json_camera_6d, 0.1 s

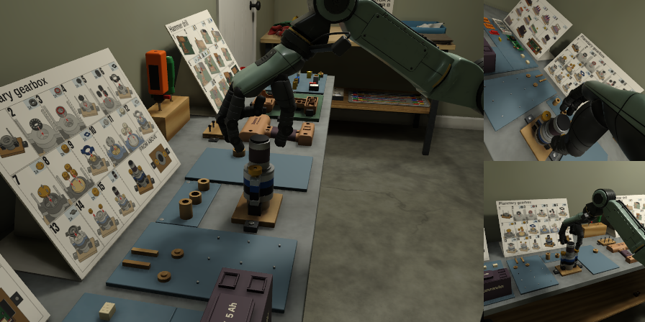R 31 -39 799, 1 91 41, -99 7 -12, 56, tips 19 18 148, 31 94 150, 9 94 150, -13 49 79. Camera 437, 0 -91 -42
{"arm": {"position": [0.031, -0.039, 0.799], "rotation": [0.134, 0.407, -0.904, -0.991, 0.068, -0.117], "gripper": 0.056, "thumb": [0.019, 0.018, 0.148], "index": [0.031, 0.094, 0.150], "middle": [0.009, 0.094, 0.150], "ring": [-0.013, 0.049, 0.079]}}

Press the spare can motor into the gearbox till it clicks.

{"arm": {"position": [0.034, -0.060, 0.789], "rotation": [0.134, 0.407, -0.904, -0.991, 0.067, -0.117], "gripper": 0.057, "thumb": [0.020, 0.018, 0.148], "index": [0.031, 0.094, 0.150], "middle": [0.009, 0.094, 0.150], "ring": [-0.014, 0.049, 0.079]}}
